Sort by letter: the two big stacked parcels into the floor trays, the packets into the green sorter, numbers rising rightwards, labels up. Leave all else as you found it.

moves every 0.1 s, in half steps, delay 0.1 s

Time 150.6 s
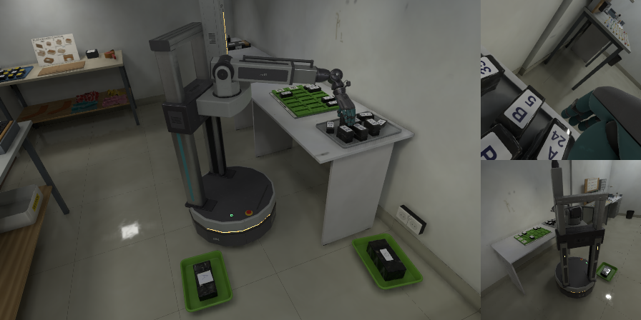C534 R630685596499600501539501408093t515493622i521601620m504602623r488602619l472600600e592633622

R502506482
hold
hold
hold
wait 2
R500502500
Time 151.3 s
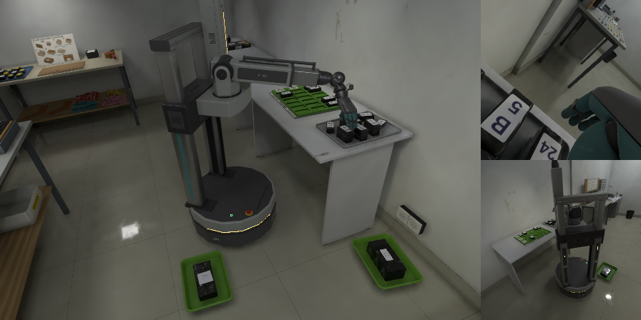C534 R631687591500600500536500407093t515493622i521601620m504602623r488602619l472600600e593634618

hold
hold
hold
R500522500t500497500i501503499m500503500r500503500l500502499
R499542502t500495499i500504498m500505499r500505499l500504498
R500544500
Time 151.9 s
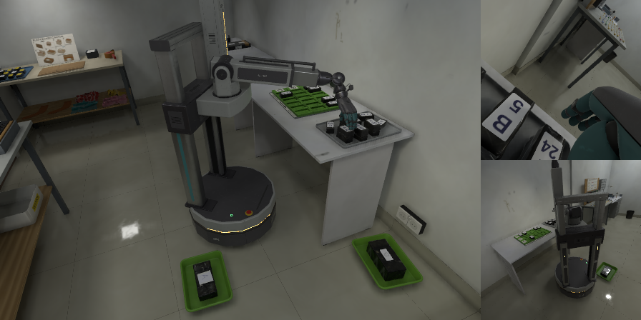C534 R630689591500600500536500407093t515493622i521601620m504603623r488603619l472600599e593636619

R499536497i500502499
R499520497
R500508500
hold
R501500498
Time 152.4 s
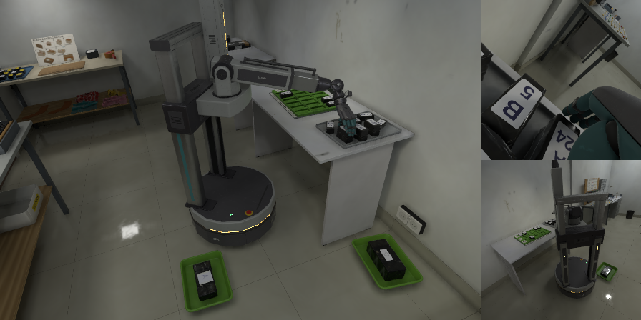C534 R630697592500600500536500407093t515489621i521605618m503607622r488607618l472603597e593642619

Rt500501501i500497501m501499501r500499501l500498502
Rt500505501i500494502m501495501r500495501l500495503
Rt500508501i500491503m500492501r500491501l500493504
Rt500511500i500492502m500489500r500489500l500496502
Rt500505500m500495500r500496500l500496502
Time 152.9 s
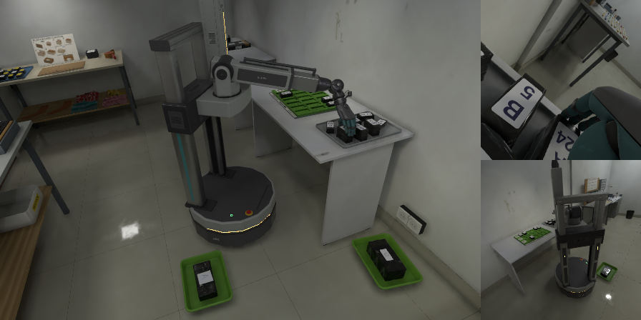C534 R630697592500600500536500407091t515494622i521599621m504601623r488600620l472598601e593642619

Rt500499500i500502499m500495500r500496500
Rt500504500i500499500m500500501r500499500l501497501
Rt500510501i500497501m500499500r500499500
R501496498t500515501i500494502m500498500r500499500
R501484498m500496500
